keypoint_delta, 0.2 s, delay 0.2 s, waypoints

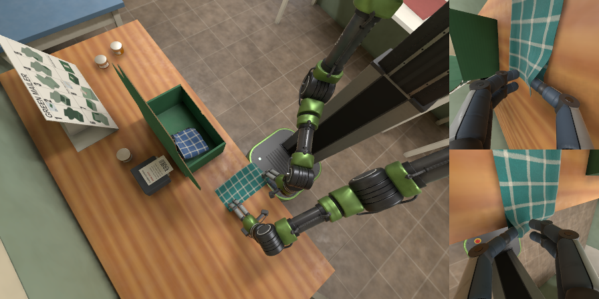R 303 904 178, -34 86 39, -51 -51 69, 17, tips 0 -18 145, 12 16 146, -12 16 147. L 147 899 57, -49 57 66, 35 82 -46, 16, tips 0 17 145, 12 -16 147, -12 -16 146. Base. Camera 934, 11 94 32, 99 -12 0

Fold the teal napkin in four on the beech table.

R513494482505504495500501502t500500500i500500500m500500500 L513497484500501499498493503t500500500i500500500m500500500 B501500500
